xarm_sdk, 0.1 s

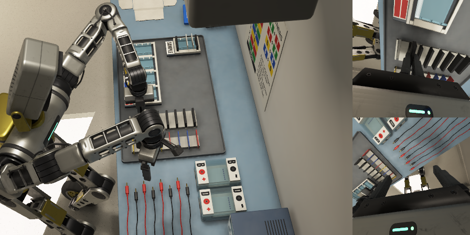R 490 -45 332, 0 0 -100, 0 -100 0, 110. L 317 286 88, 1 0 -100, 92 39 1, 7. Base. Camera 748 -671 1559, -16 54 -83, 96 29 0
right.set_servo_cartesian([489.7, -44.8, 332.2, -179.9, 0.0, 0.0])
right.set_gripper_position(850)
left.set_servo_cartesian([317.5, 285.8, 87.9, 179.5, 0.2, 112.9])
left.set_gripper_position(52)
base.move(0.0, 0.0, 0.0)

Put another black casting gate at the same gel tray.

right.set_servo_cartesian([489.6, -44.4, 332.3, -180.0, 0.0, 0.0])
left.set_servo_cartesian([306.9, 338.9, 94.1, 179.8, 0.0, 112.9])
left.set_gripper_position(32)
base.move(-0.1, 0.0, 0.0)
